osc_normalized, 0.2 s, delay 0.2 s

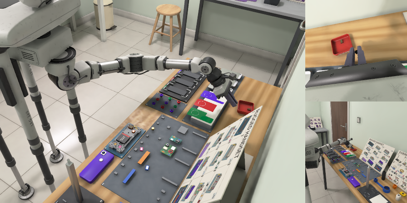R 945 297 65, 71 -6 -70, -7 -100 1, 10. Base. Camera 918 -726 870, -26 71 -65, 93 37 3

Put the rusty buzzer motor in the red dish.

[0.113, 0.116, -0.058, 0.001, -0.002, 0.050, 1.00, 0.000, 0.000, 0.000]
